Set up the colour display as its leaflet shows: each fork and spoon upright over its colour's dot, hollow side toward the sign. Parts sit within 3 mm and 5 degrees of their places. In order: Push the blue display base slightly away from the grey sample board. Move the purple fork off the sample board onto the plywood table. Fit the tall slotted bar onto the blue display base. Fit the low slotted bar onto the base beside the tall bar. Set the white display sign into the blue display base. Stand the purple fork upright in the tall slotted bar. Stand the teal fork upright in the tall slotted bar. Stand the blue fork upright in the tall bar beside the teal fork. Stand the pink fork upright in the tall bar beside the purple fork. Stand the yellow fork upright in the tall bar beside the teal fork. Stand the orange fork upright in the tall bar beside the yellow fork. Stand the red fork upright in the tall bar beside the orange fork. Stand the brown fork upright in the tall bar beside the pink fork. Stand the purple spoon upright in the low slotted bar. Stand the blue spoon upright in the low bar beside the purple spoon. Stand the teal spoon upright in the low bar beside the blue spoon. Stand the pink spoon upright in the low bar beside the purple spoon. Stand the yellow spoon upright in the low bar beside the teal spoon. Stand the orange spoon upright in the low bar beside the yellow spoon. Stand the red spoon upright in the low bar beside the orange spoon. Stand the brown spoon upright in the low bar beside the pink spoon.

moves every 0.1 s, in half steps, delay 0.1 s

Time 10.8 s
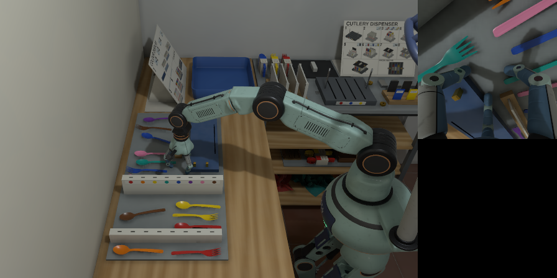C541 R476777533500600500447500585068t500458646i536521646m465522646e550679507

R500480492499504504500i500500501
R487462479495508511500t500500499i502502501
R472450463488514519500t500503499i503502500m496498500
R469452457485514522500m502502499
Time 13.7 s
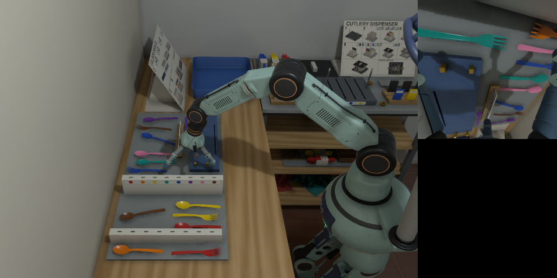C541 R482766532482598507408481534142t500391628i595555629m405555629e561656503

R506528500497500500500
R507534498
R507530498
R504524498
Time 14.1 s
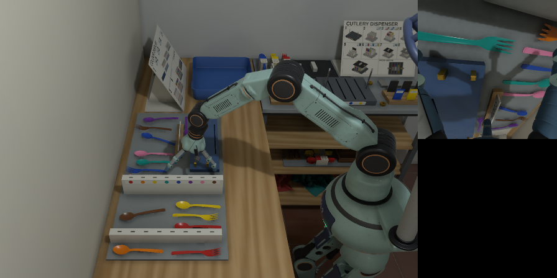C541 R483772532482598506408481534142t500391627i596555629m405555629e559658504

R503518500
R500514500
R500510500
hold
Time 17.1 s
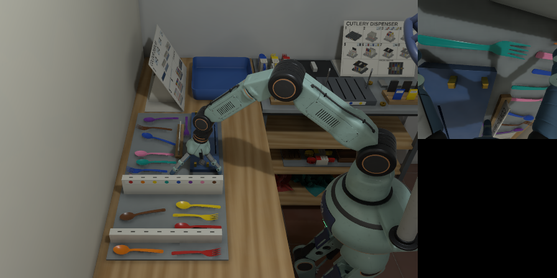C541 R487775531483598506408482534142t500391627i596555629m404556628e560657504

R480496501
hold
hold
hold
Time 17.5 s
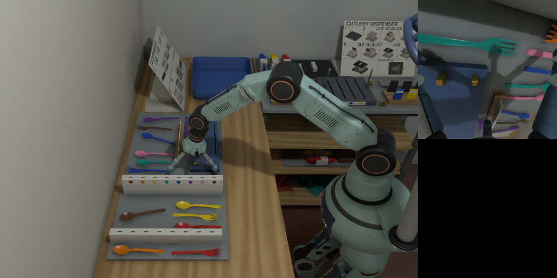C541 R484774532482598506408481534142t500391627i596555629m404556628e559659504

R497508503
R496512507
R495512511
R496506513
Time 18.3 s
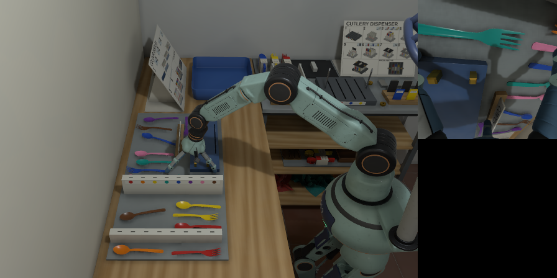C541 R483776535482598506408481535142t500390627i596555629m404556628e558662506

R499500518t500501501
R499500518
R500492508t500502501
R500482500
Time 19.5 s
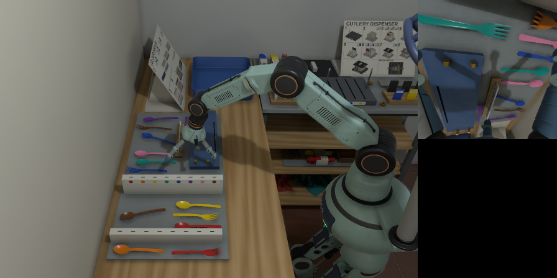C541 R483763537482598506408481534142t500391627i596555629m404556628e562655506

hold
B500496500
B500491500
B500485500
B500480500
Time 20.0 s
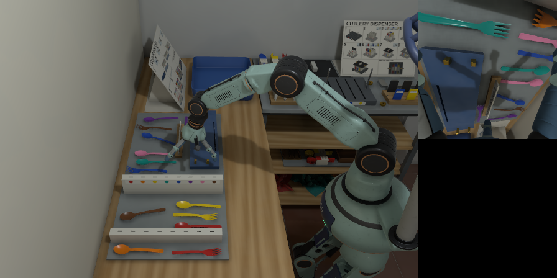C541 R483763539482598506408481534142t500391627i596555629m404556628e562655507

B500475500
B499470500
B499467500
B500466500
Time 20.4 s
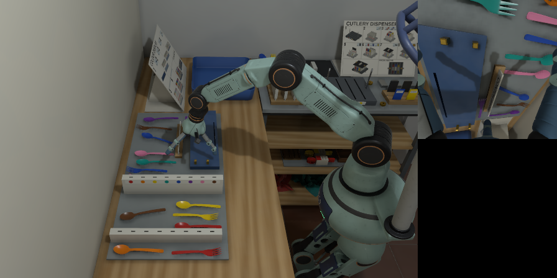C541 R483763549482598506408481534142t500391627i596555629m404556628e562655518

B500465500
B500465500
B500466500
B500469500
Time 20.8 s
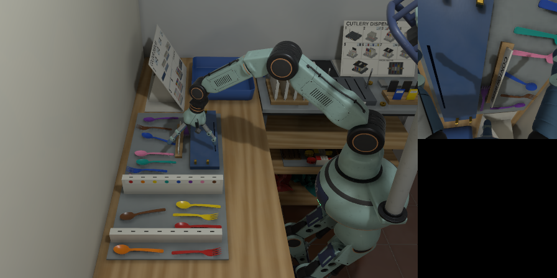C541 R483763565482598506408481534142t500391627i596555629m404556628e562655533

B500473500
B500477500
B500482500
B499488500
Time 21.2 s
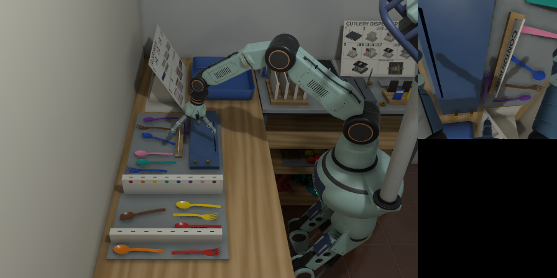C541 R483763577482598506408481534142t500391627i596555629m404556628e562655545

B499494500
B501498500
B504500500
B506501500
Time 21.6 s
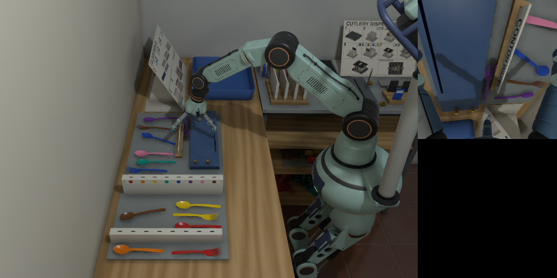C541 R484763581482598506408481534142t500391627i596555629m404556628e562655549

hold
hold
hold
hold
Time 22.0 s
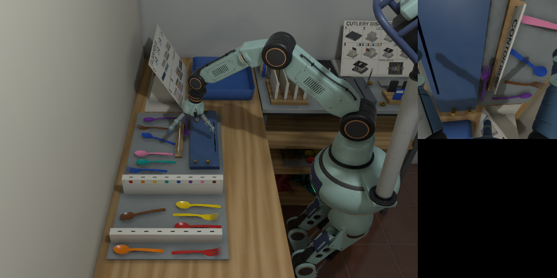C541 R482764580482598506408481534142t500391627i596555629m404556628e561655549

hold
hold
hold
hold
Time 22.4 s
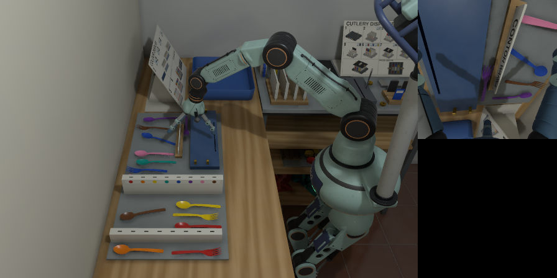C541 R482763580482598506408481534142t500391627i596555629m404556628e561655549

hold
hold
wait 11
R470498505501500501500
R438498511503500503500
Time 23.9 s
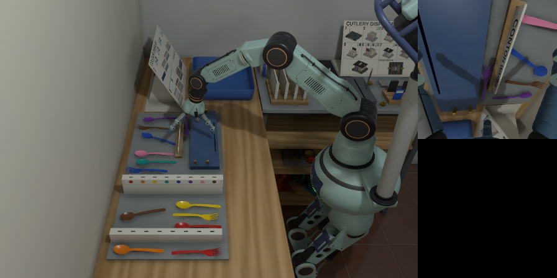C541 R481763580482598506408481534142t500391627i596555629m404556628e561655549

R417502513503500506500
R413506511
R420512510502500504500
R431520507503500506500
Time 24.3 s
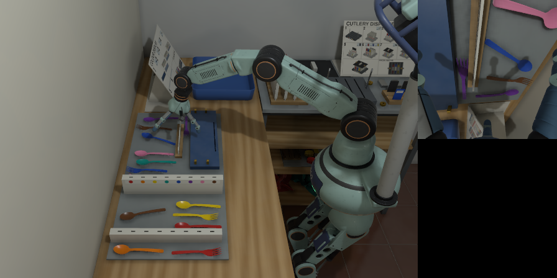C541 R464764583480598507408478534142t500391627i596555629m404556628e554669550

R451526503
R469530501
R483532501
R494530500
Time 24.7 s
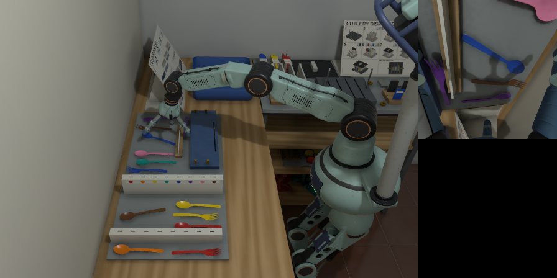C541 R455769584478597509409477533142t500391627i596555629m404556628e548685551

R499526499
R500520500
R501512501
R504506501
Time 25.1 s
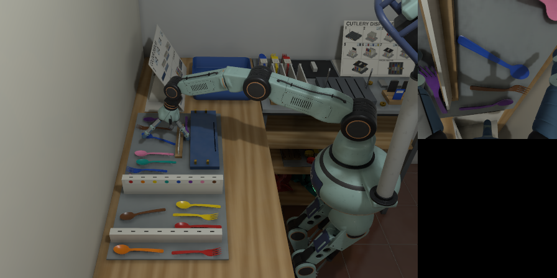C541 R454775584478597509409476533142t500391627i596555629m404556628e547690551

R508502500
R511502500
R513500501
R516500504t500499499
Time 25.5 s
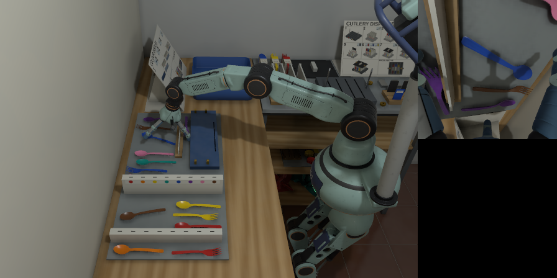C541 R456775584477597509409476533142t500392629i596555629m404556628e547687551

R520502505t500497497
R523502508t500495495
R524502506t500493494
R524502506t500491493
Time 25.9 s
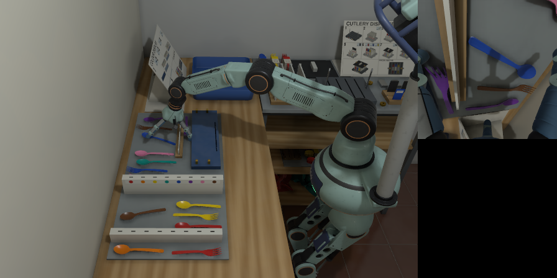C541 R459775585477597509409476535142t500397632i596555629m404556628e549683551

R523502508500496500500t500489491
R521502506t500488490
R513498504t500491492
Rt500490491
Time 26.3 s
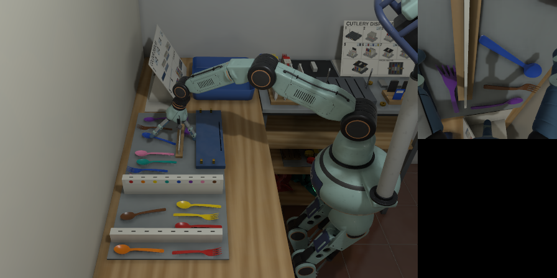C541 R462775586477597509409475534142t500394629i596555629m404556628e550678552

R499494501
R494484500t500490491
R494468497498498496500t500491491
R498454496
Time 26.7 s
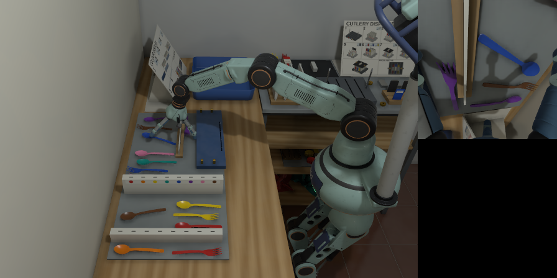C541 R462773586477597508409476533142t500390627i596555629m404556628e550678552

R508446497498500493500t500498498
R517444499497500492500t500500499
R511466500t500501500
R503488500
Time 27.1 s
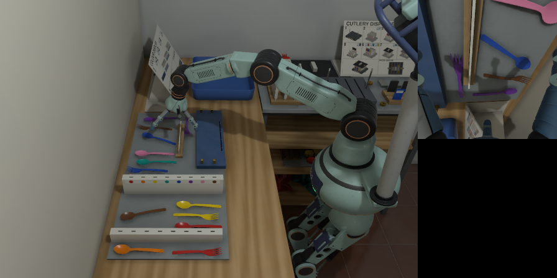C541 R464762585481598507408480534142t500392628i596555629m404556628e552673551

Rt500499499
hold
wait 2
Rt500503503i497498503m504498504
Rt500511510i489493509m511493510
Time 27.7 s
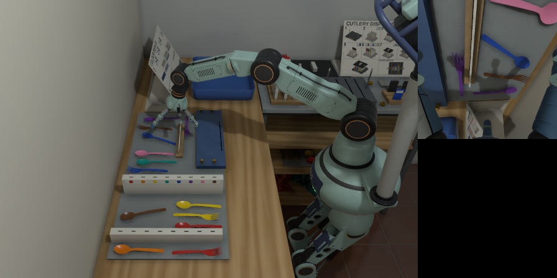C541 R464761585482598506408481534142t500392627i596555629m404556628e552673551

Rt500520516i481489515m519489515
Rt500524516i479488515m521487515
Ri484491510m516491510
Rt500509504
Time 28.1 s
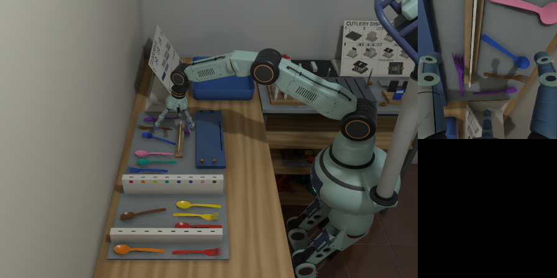C541 R464761585482598506408481534142t500413644i577545643m423544643e552673551

Rt500502501
hold
R500500500500502500500t500505501i494496501m506496501
R501500501497512500500t500512500i489493500m511493500
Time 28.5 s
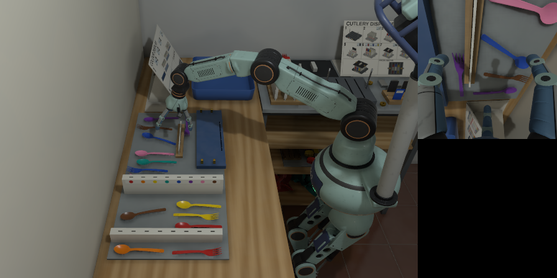C541 R464761585482598506408481534142t500418646i571541646m429541646e552673551

R503498503494524500500i489494500m511494500
R504496504490542502500t500509500i491495500m509495500
R503494506485556502500t500506500i490495500m510494500
R504494507485566502500t500506500i490494500m510494500
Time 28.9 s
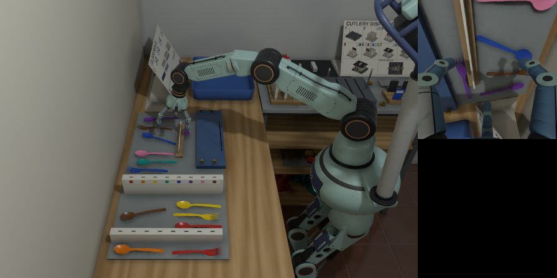C541 R464761586482598505419483555120t500431647i558534647m441534647e552673552

R506496508483574501500t500506500i490494500m510494500
R507496510486576500500t500507500i490494500m510494500
R507500512487576499500t500507500i490494500m510494500
R507502512489578498500t500508500i490494500m510494500
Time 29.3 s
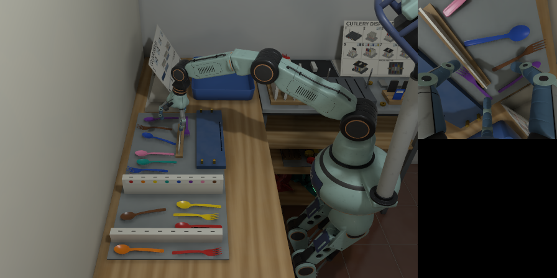C541 R466760587484599503460491591096t500439647i546527647m453527647e553673553

R509504514490578499500t500509500i490494495m510494495
R507508512493576499500t500509500i490494491m510494491
R509508511493576499500t500509500i488493487m512494487
R509510511493578499500t500511496i490494490m510494490
